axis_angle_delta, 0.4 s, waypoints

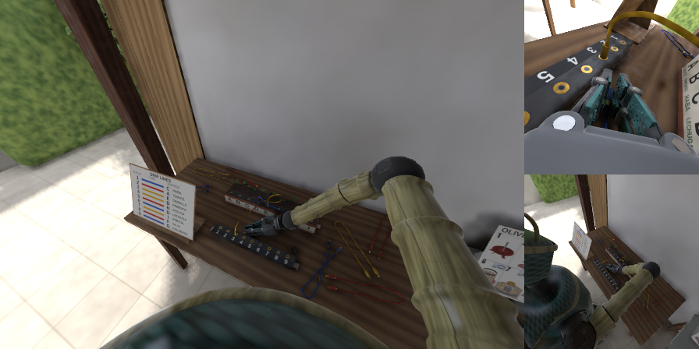R 551 284 30, -33 84 -43, 93 37 0, 12. Base. Head 23 42. Camera 127 33 856, 69 29 -66, 39 -92 0

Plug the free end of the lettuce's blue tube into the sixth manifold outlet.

position: 0.1 -0.1 0.3; rotation: 0.54 -0.55 -0.64 0.1; gripper: 0.0
base: 0.0 0.0 0.0
